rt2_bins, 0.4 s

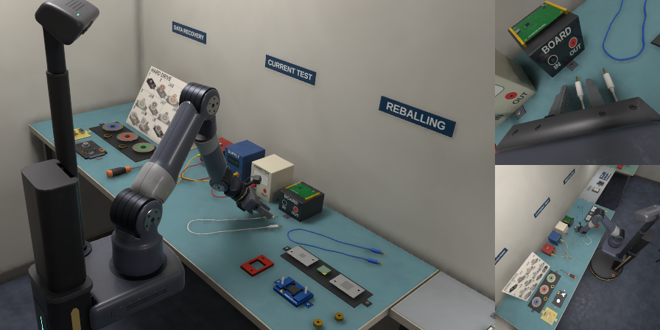R 591 26 28, 67 -37 -64, -49 -87 0, 34. Base. Camera -516 -1078 1018, 59 66 -46, 76 -64 6

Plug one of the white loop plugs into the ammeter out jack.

0 132 126 116 128 128 128 176 128 128 128
